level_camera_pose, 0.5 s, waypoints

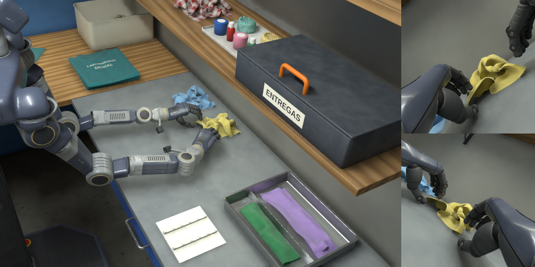R 73 1094 1352, 32 69 65, 31 -72 62, 31, tips 15 24 125, 21 70 125, 5 70 125, -13 70 121, -28 72 109. L 24 1098 1487, 68 69 23, -66 72 -21, 30, tips 15 -25 124, 21 -69 125, 4 -69 125, -13 -70 122, -28 -72 109. Base. Camera 1126, 2 62 79, 100 -4 0
R518774588532569565531428562031t500500500i500500500m500500500r500500500l500500500 L506774622568569523434572479030t500500500i500500500m500500500r500500500l500500500 B500500500

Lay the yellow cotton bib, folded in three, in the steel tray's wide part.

Ri501501500 L509774625568569523434572478030t500501500m500499500
